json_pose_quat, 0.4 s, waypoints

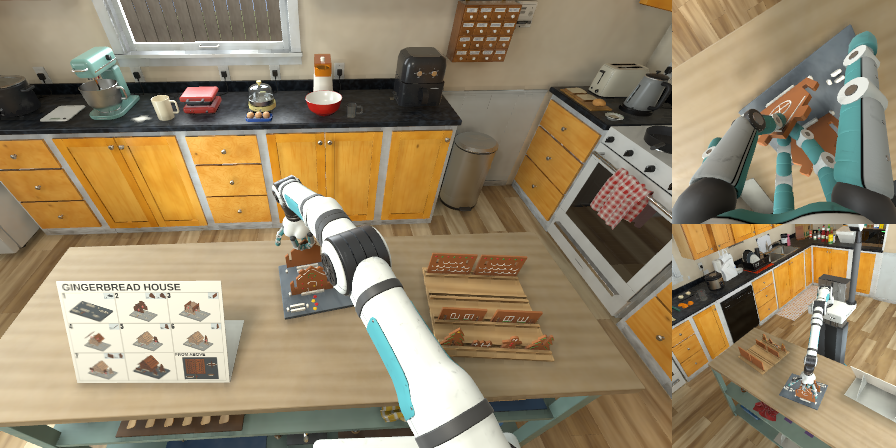R 773 265 1010, 13 -12 -98, -98 -18 -11, 3, tips 0 -9 146, 100 -33 140, 6 7 147, -5 7 146, -89 -29 145. Base. Camera 28 186 1794, 73 -2 -68, -3 -100 0
{"arm": {"position": [0.773, 0.265, 1.010], "rotation": [0.001, 0.764, -0.639, 0.089], "gripper": 0.003, "thumb": [0.000, -0.009, 0.146], "index": [0.100, -0.033, 0.140], "middle": [0.006, 0.007, 0.147], "ring": [-0.005, 0.007, 0.146], "little": [-0.089, -0.029, 0.145]}, "base": [0.000, 0.000, 0.000]}

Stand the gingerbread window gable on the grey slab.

{"arm": {"position": [0.772, 0.264, 1.010], "gripper": 0.017, "thumb": [0.001, 0.017, 0.127], "index": [0.101, -0.033, 0.140], "middle": [-0.007, -0.010, 0.133], "ring": [0.011, -0.018, 0.123]}}
